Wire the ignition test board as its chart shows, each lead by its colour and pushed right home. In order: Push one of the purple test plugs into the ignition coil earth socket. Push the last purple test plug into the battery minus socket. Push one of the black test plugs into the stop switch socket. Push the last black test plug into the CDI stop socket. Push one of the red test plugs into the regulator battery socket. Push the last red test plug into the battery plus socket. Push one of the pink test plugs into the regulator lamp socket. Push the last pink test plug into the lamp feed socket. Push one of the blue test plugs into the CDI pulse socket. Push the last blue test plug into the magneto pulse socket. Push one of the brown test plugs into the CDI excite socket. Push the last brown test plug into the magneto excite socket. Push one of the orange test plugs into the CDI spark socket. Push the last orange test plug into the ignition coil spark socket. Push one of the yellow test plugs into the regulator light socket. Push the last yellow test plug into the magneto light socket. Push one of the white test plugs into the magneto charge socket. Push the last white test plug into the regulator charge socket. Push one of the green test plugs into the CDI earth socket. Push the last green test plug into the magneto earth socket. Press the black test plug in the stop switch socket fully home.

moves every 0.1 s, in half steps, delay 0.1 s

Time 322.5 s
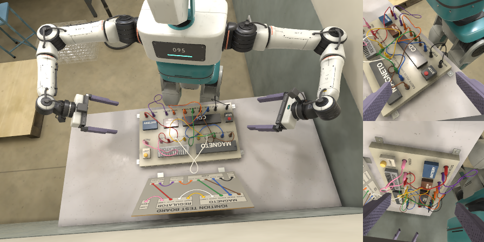C568 R410701337575566505493500600125e351650408 L559702337440575528542500591126e624659389

hold
hold
hold
hold
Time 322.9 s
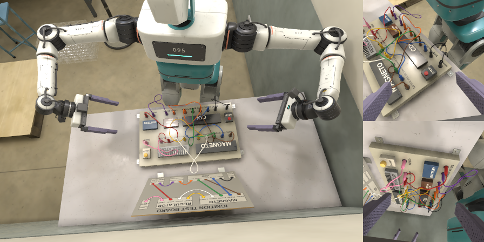C568 R410701337575566505493500600125e351650408 L559702337440575528542500591126e624659389

done
